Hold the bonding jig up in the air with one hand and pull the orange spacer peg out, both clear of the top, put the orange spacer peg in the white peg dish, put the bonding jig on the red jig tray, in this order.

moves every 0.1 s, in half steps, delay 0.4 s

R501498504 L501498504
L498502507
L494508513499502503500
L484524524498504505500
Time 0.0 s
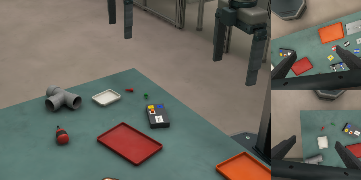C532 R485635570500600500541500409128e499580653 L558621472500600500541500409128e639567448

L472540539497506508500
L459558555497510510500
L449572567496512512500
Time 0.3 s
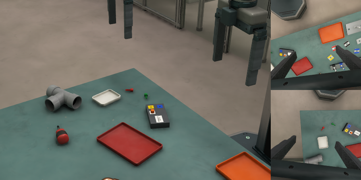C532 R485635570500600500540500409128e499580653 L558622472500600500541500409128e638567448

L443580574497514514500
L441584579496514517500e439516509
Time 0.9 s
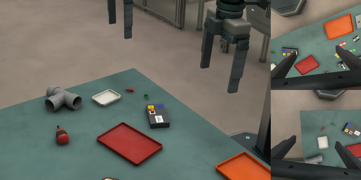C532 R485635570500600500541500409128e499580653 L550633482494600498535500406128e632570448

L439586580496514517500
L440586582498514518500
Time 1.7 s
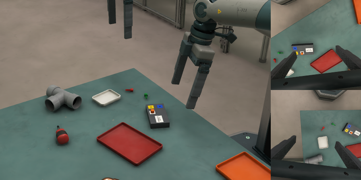C532 R484635570500600500540500409128e499580653 L531661506476597496520501402128e609579453

L481526529
hold
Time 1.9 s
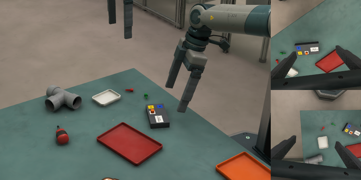C532 R485635570500600500541500409128e499580653 L525669514471596496516500401128e599584457

hold
hold
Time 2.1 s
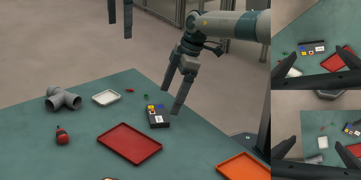C532 R484635570500600500540500409128e499580653 L522673517469595496513500401128e597586459

hold
hold
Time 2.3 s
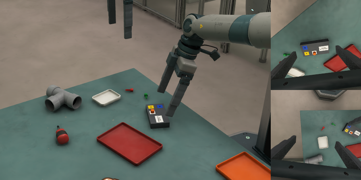C532 R484635570500600500541500409128e499580653 L520676520467594496512500401128e594588460

hold
hold
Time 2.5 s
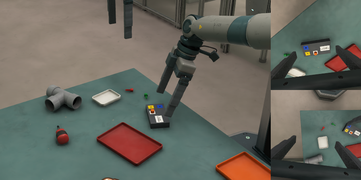C532 R484635570500600500540500409128e499580653 L520677521466594496511500401128e593588460

L503496501
hold
hold
L503498501
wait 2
L501504502
L500512500
L497528499501500502500
L495542498
L493552498e487532505
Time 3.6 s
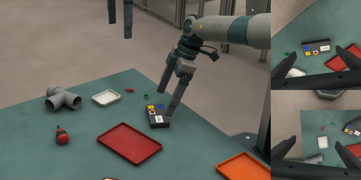C532 R485635570500600500541500409128e499580653 L520677521466594496511500401128e593588460

L493552498
L494544500
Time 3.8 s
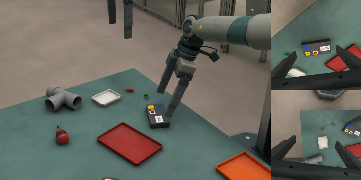C532 R485635570500600500541500409128e499580653 L519678521466594496511500401128e593589460

L496532500
L498518501
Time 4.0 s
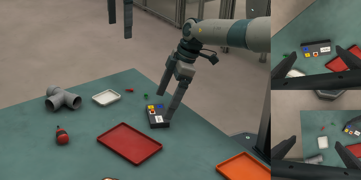C532 R485635570500600500541500409128e499580653 L519681520466594496511500401128e593592460

hold
hold
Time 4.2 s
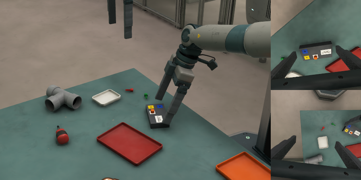C532 R484635570500600500541500409128e499580653 L518686520466594496511500401128e592594461

L502498499500500500460
L503498501500500500460
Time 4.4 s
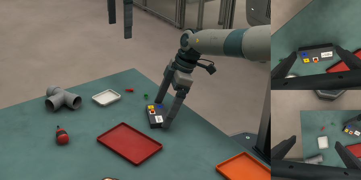C532 R484635570500600500540500409128e499580653 L518688520466594496511500401128e591595461

L503498501500500500460
L501498502500500500490
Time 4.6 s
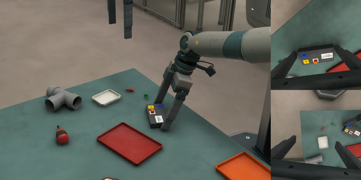C532 R484635570500600500541500409128e499580653 L518689520466594496511500401128e591596461

L501498502500500500490
L501498502500500500490
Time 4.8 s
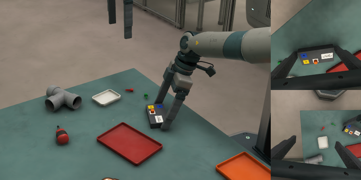C532 R485635570500600500541500409128e499580653 L518689520466594496511500401109e591596461

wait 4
R506500493 L503488501
R512504482501500497460 L503478501
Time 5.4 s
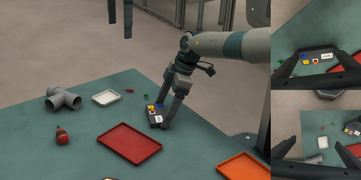C532 R485635570500600500541500409128e499580653 L518689520466594496511500401109e591596461

R523510461502500495460 L500454500
R535514441503498492460 L500434500500498500500
R546520422505498490460 L501414502500490500500
R554524408506498487460 L503404503500482500500e499444509
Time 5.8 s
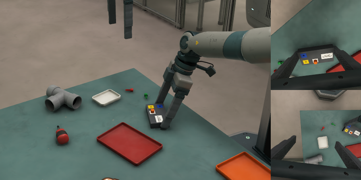C532 R485635569500600500541500409111e499580652 L518688520466594496511500401109e591595461

R559526399506498487473 L502410506500472500500e492444514
R560528397506498487500 L502424506500464500500e483452522
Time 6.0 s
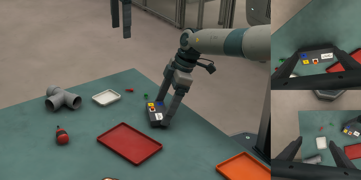C532 R487636565502600501541500409086e499581648 L518684520466594496511500401109e592593461

R562528396506498487500 L502448506500460500500e477466524
R562528396506498487500 L502468506500462500500
